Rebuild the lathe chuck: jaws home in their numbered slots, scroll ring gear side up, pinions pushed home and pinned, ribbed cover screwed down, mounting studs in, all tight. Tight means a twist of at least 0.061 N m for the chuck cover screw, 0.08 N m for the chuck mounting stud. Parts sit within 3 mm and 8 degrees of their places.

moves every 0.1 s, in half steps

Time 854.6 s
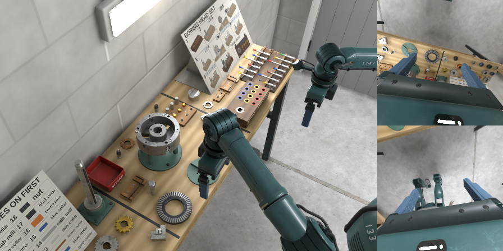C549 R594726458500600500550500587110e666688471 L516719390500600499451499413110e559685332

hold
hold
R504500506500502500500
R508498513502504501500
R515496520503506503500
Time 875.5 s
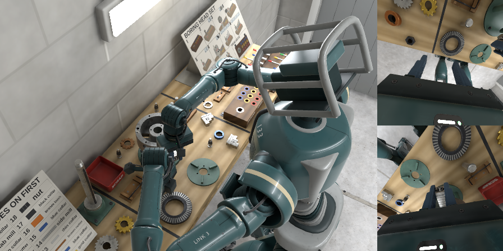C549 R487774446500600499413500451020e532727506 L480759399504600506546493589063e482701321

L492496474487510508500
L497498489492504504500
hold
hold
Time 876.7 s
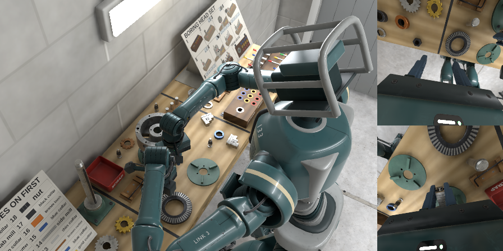C549 R485786450500600501413500451020e534732507 L479759396500600500550500587063e482701321

R494498511
L497500501
R494498511502500501500
hold
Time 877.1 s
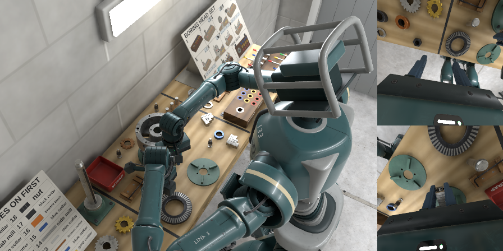C549 R485786450501600500413501451020e534732507 L479758396500600500549500587063e482701321

hold
R496498505
R500496500
R498496506
R494496511
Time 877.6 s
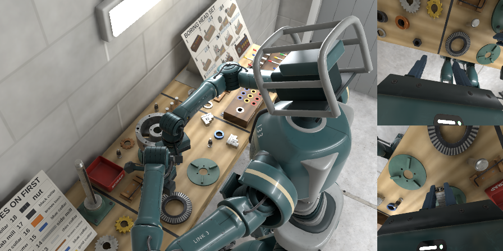C549 R485786450500600501413501451020e534732507 L479759396500600500550500587063e482701321

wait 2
R500498500
hold
R499498502
R496498507
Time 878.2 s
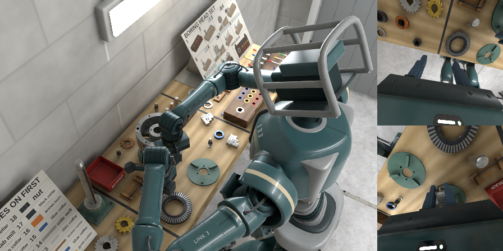C549 R484786451500600501413501451020e534732507 L479758396500600500550500587063e482701321

R491498514
R490498518
R489498520
R489498520
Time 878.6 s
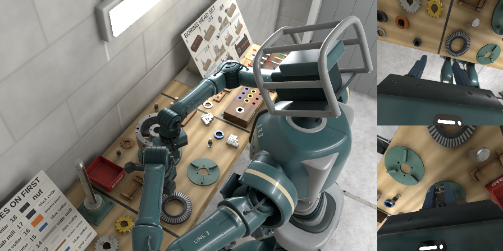C549 R483786454500600501413501451020e535731508 L479758396500600500550500587063e482701321

R491498516
hold
R499500502500500500510
hold
